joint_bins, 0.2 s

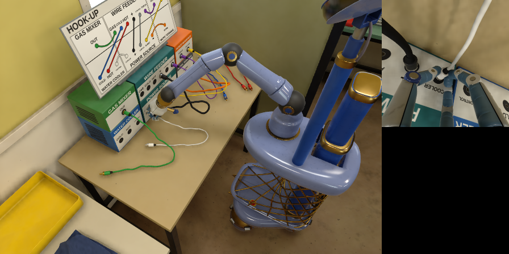R joints -5 52 33 83 -72 40 -11, 685 223 867, 54 -4 -84, 7 100 0, 9, tips 0 -17 148, 6 9 146, -4 9 146. Torso joints 501. Base. Camera -32 928 1911, 36 -53 -76, -85 -52 -4

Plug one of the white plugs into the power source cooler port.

128 131 128 123 129 129 124 74 128 128 128 128 128 128 128 128 128 128 128 128 128
